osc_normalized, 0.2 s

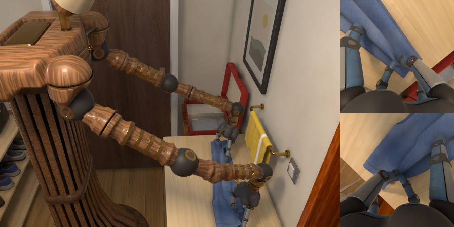R 745 -245 102, -31 0 -95, 95 -2 -31, 0, tips 0 -2 178, 124 0 174, 0 17 176, -123 0 175. L 771 226 105, -20 0 -98, -98 1 20, 0, tips 0 7 180, 116 0 177, 0 -12 177, -115 0 177. Base. Camera 381 -1128 1341, 4 81 -58, 100 -5 -1

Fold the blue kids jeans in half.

[-0.013, 0.000, -0.009, 0.000, 0.000, 0.000, 1.00, 0.000, 0.000, 0.000, 0.000, 0.000, 0.000, 0.000, 0.000, 0.000, 0.000, 0.000, 0.000, -0.035, -0.006, -0.012, 0.000, 0.000, 0.000, 1.00, 0.000, 0.000, 0.000, 0.000, 0.000, 0.000, 0.000, 0.000, 0.000, 0.000, 0.000, 0.000, 0.000, 0.000, 0.000]
